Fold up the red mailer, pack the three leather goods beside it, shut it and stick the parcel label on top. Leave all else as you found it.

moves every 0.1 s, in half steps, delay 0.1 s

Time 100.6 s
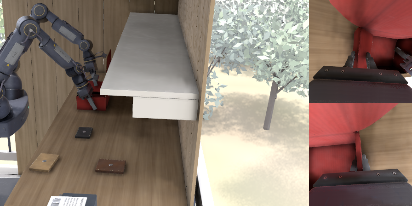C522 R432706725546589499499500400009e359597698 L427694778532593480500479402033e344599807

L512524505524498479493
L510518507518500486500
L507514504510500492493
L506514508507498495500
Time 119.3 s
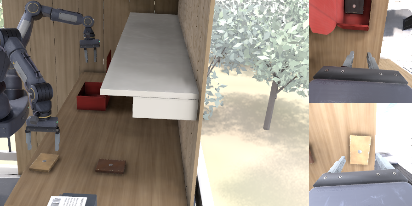C522 R400693588500600492400500498096e354599645 L414668808510597476401510501040e331599820

R500572494500526500500
R500572497500518500500
R497548500
R497524500
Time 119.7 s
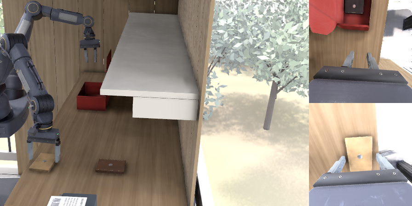C522 R400707588498600492401499511096e361605643 L414668808510597476401510501040e331599820

hold
hold
R499500501500500500496
hold
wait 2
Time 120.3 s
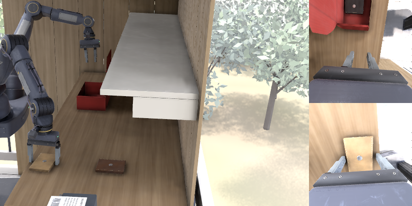C522 R400708588499600492401499510096e361605643 L414668808510597476401510501040e331599820

hold
R500500500499500499496
hold
R497500500500500500496
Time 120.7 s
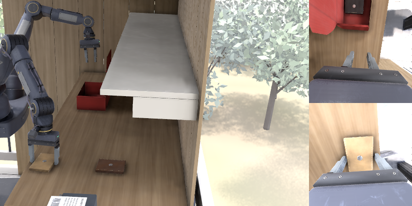C522 R400708588499600491401500510088e361605643 L414668808510597476401510501040e331599820

hold
R497502500500500500496
hold
R500500500500500500496
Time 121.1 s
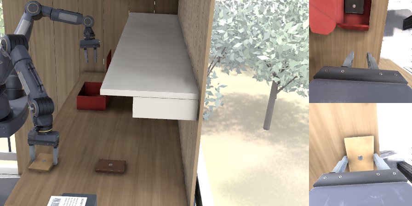C522 R400708587499600492401500510080e361605643 L414668808510597476401510501040e331599820

hold
R497500500500500500496
R497500500
R499500499500500500496
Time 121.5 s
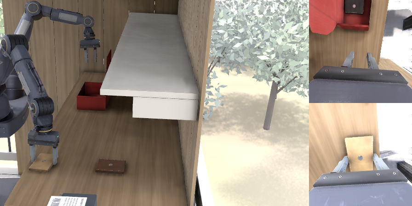C522 R400708587499600492401500510076e361605643 L414668808510597476401510501040e331599820

hold
R499502501500500500496
R499500501500500500506
R499500501500500500506
R499502499500500500506
hold
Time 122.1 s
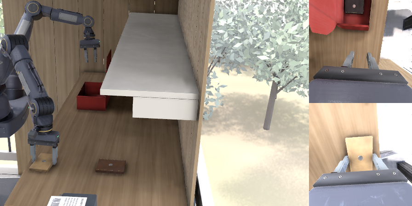C522 R400708587499600492401500510073e361605643 L414668808510597476401510501040e331599820

R497500500500500500506
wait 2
R500460508
R502422521500498500506
R505430551500486500500
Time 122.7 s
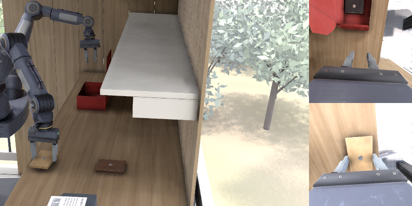C522 R401699590499600491400500510073e357601645 L414668808510597476401510501040e331599820

R510462582500474500500
R512482597500470500500
R513488601500470500500
R514490604501470501500
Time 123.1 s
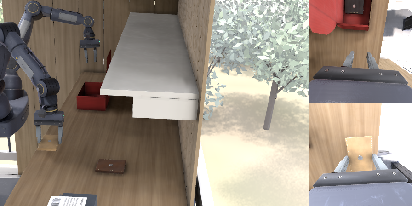C522 R403693610501600491401500488073e349593652 L414668808510597476401510501040e331599820

R512490600501470501500
R512490603500470500500
R513490601500472500500
R513490601501472499500
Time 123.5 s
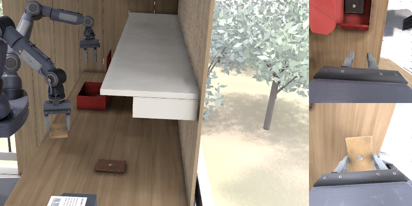C522 R407691632502600491406499466073e343590657 L414668808510597476401510501040e331599820

R512490600500470500500
R512490600501470501500
R513490601501470501500
R513490601500472500500
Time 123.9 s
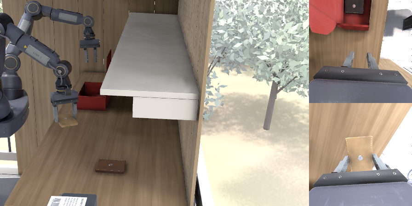C522 R410688654504600492416499446073e342588660 L414668808510597476401510501040e331599820

R512490603501472499500
R512490603501470499500
R512490600500470500500
R513490598501472501500
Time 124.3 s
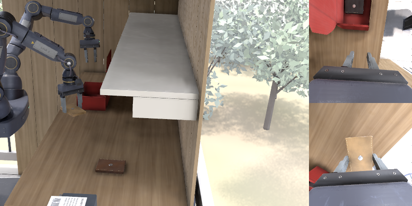C522 R413686677506600493430499429073e344588666 L414668808510597476401510501040e331599820

R512488600501472501500
R513488601501470499500
R513490598501470499500
R513492598500472500500
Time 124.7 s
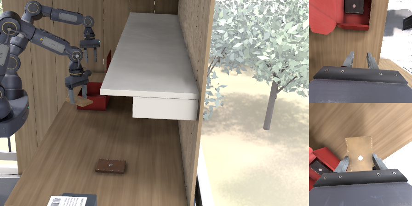C522 R417683699507600495448499415073e349589674 L414668808510597476401510501040e331599820

R512492603500472500500
R511494601500470500500
R511496601501470499500
R511500601501470499500
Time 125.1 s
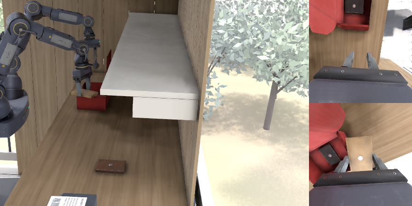C522 R420682722508600496468499405073e355592685 L414668808510597476401510501040e331599820

R509502600500472500500
R509504603500470500500
R511510601503470500500
R514526586503476500500
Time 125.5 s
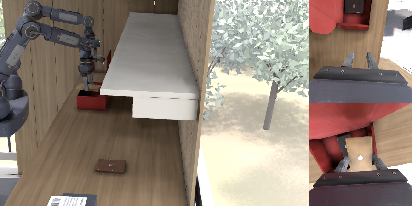C522 R422683744508600498490499400073e362598697 L414668809510597476401511501040e331599820

R520546564501482499500
R524572536501488499500
R526588510
R517574499
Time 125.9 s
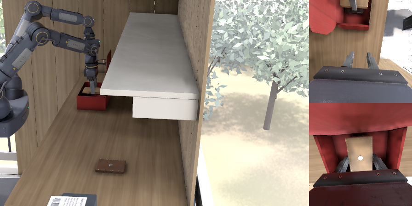C522 R428697754508600500500500400073e370608705 L414668809510597476401510501040e331599820

R508552497500502500517
R500524497
hold
hold
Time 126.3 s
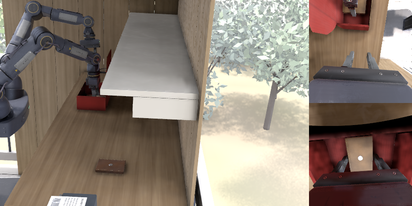C522 R429704753508600500499500400090e372611707 L414668809510597476401510501040e331599820

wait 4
R499498499
hold
hold
hold
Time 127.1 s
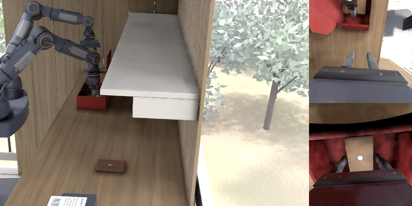C522 R429704753508600500499500400090e372611707 L414668809510597476401510501040e331599820

R490458499
R481414497
R473398494
R471408484499500499519
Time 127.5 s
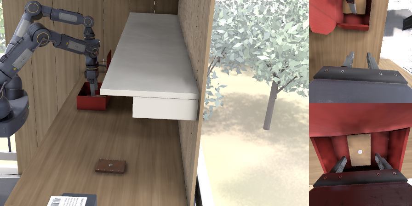C522 R425689753508600500499500400090e366604703 L414668809510597476401510501040e331599820

R476440452500500497500
R482472416500500497500
R487492399500500497500
R489502399498500496500
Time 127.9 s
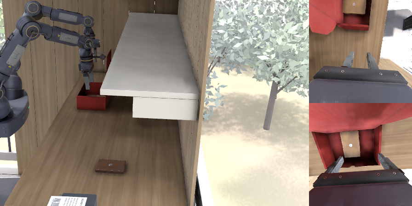C522 R421681738511599500499500400109e359595691 L414668808510597476401510501040e331599820

R493504397500500494500
R499506397
R508506399498500496500
R518508400498500496500
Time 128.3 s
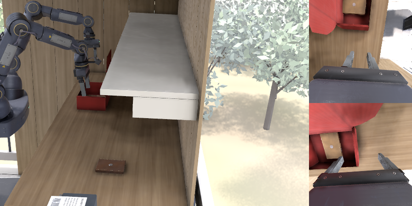C522 R422682715514599499499500400109e353591677 L414668808510597476401510501040e331599820

R522508401501500496500
R526510402500502494500
R531510404
R532508402498500496500
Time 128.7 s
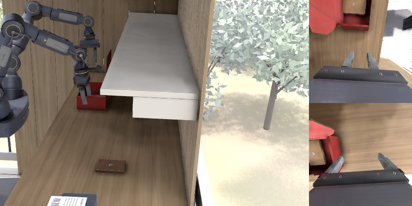C522 R427684693517598499498500400109e352591668 L414668808510597476401510501040e331599820

R530508401500500494500
R528510404500500494500
R531510404500500494500
R532508402500500494500
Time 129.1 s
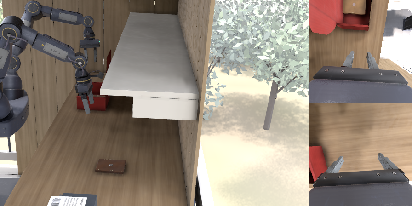C522 R434686671521598499499500400109e353593661 L414668808510597476401510501040e331599820

R531508404
R530510401498500496500
R529510402500500494500
R529510402500502494500
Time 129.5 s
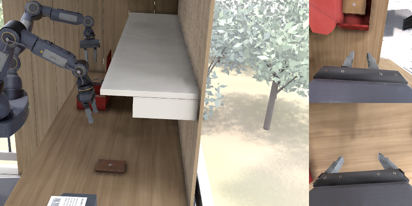C522 R441687650524597499499500400109e357597655 L414668808510597476401511501040e331599820

R529508402500502494500
R529508402500500494500
R529510402500500494500
R529510405500500494500
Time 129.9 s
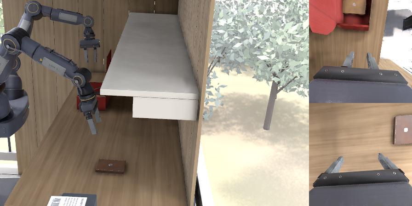C522 R448689628528596499498500400109e362603648 L414668808510597476401511501040e331599820

R531508404498500496500
R532508402498500496500
R529510405500502494500
R528510404500502494500
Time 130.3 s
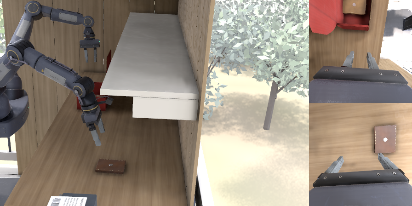C522 R455691607531595499498500400109e369614639 L414668808510597476401511501040e331599820

R529508402500500494500
R530508411500500494500
R517506445
R505500483
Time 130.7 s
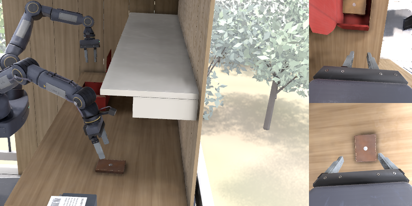C522 R461694589533594500498500400109e375630631 L414668808510597476401510501040e331599820

hold
hold
R497500500499500499500
hold
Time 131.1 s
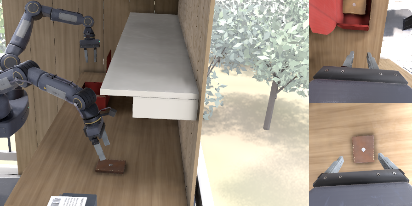C522 R461693589534594499498500400109e375630631 L414668808510597476401510501040e331599820

B501497500
B505490500
B509484500
B508486500
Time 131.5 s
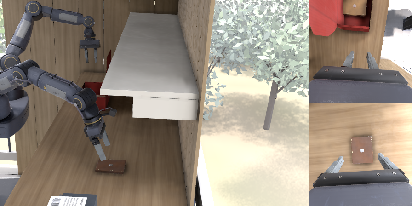C522 R463693585534594499498499400109e378629628 L416668805510597476401511501040e333599817

hold
hold
R497496503
hold
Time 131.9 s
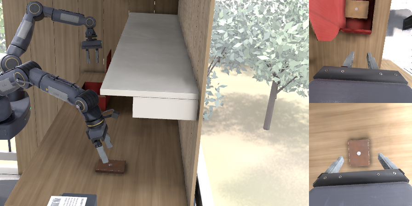C522 R464693584534594499498499400109e379629626 L417668804510597476401510501040e334599815

hold
hold
R503538503500502500500 L535500500
R507572507501504499500 L572498498
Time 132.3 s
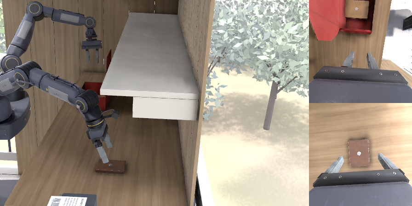C522 R465696584534594498497499400109e379630626 L420668804510597476401511501040e337600816

R507570504 L586500494500500497500
R501542501500502500496 L583498497
R499522501 L583498497
L578500498
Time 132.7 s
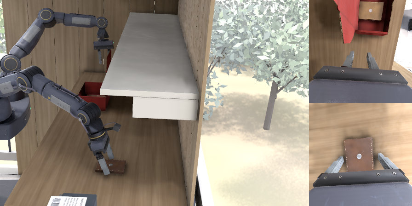C522 R466707585534594498496500400109e381634626 L440667803511596476401511501040e355610813

R497500500 L548500498500500497500
hold
R497498500501500499496
hold
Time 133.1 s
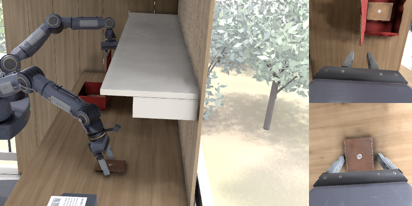C522 R466707585534594499496500400101e381634625 L446667802511596476401512501040e361615811

R499500501500500500496 L499500501
R499500501
R499500501500500500496
hold
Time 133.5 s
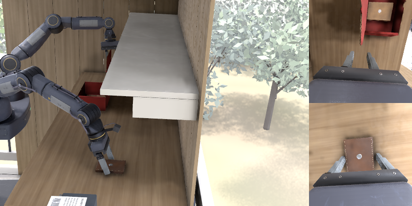C522 R466707585534594499496500400093e381634625 L446667802512596476401512501040e361615811

R497500500500500500496
hold
R499500499499500499496
L499500501
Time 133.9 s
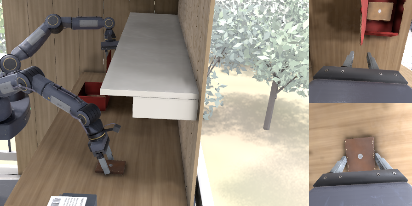C522 R466707585534594498496500400087e381634625 L446667802512596476401512501040e361615811

R499500501500500500500
L499500501
R499500501500500500496
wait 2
R495458509
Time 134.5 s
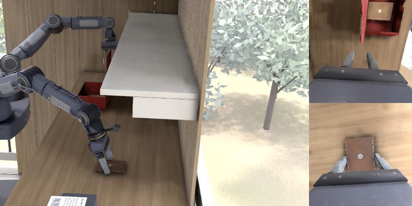C522 R466707585534594499496500400087e381634625 L446667803512596476401512501040e361615811

R491420522
R480430552500498500500
R469466582
R462482598
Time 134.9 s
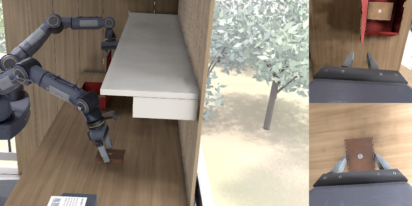C522 R463695593534594499496500400087e375619631 L446667803512596476401512501040e361615811

R463486601
R464490599
R464490599
R464490599
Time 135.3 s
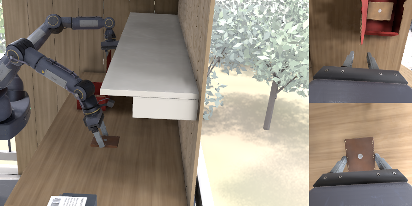C522 R455692615534594499496500400087e366605640 L446667803512596476401512501040e361615811

R464490599
R463490601500498500500
R463490601
R464490599
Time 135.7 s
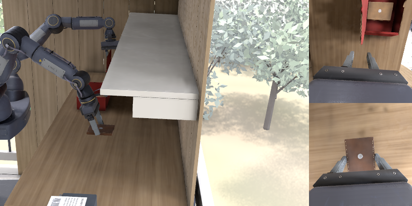C522 R448690637534594499497500400087e358596648 L446667803512596476401512501040e361615811

R464490597
R464490597
R462490598
R464490599
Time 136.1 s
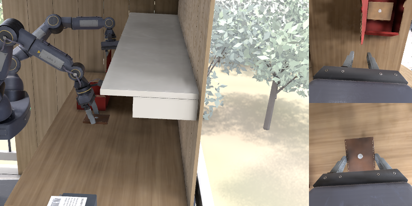C522 R440687659534594499497500400087e353591655 L446667803512596476401512501040e361615811

R464490599
R464490599
R463490601500498500500
R462492598
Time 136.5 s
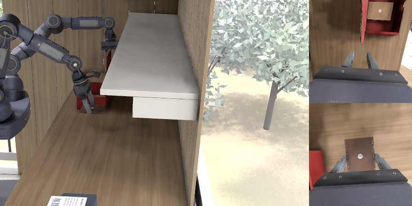C522 R433685681534594499497500400087e349588662 L446667803512596476401512501040e361615811

R465490598
R465490598
R465492598
R468492601
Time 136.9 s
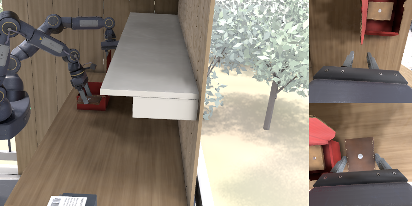C522 R425683703534594499498499400087e348587670 L446667803512596476401512501040e361615811

R474494603
R484496604501498501500
R495500604
R502502605
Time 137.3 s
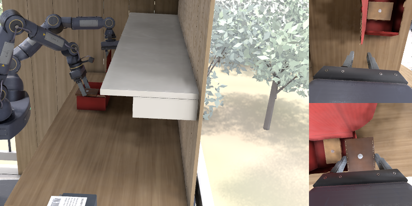C522 R421682726534594499498500400087e351589683 L446667803512596476401512501040e361615811

R507504606
R511512601
R516526590
R524556554
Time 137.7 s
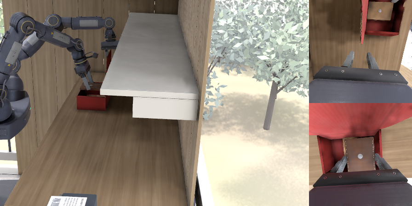C522 R423684749533594499498499400087e357596700 L446667803512596476401512501040e361615811

R531580517
R523574499
R508554497501498499516
R500526497
